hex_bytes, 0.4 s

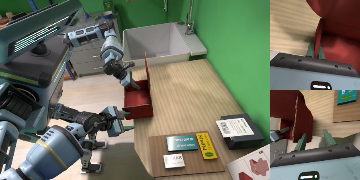R -103 560 386, 56 70 45, 31 33 -89, 56. L -67 630 671, 60 80 1, 5 -2 -100, 9. Base. Camera 1460, -10 69 71, 99 14 0

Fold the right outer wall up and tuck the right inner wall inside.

A437A68C683478982D7D47FF7F9801800800800F16800800800
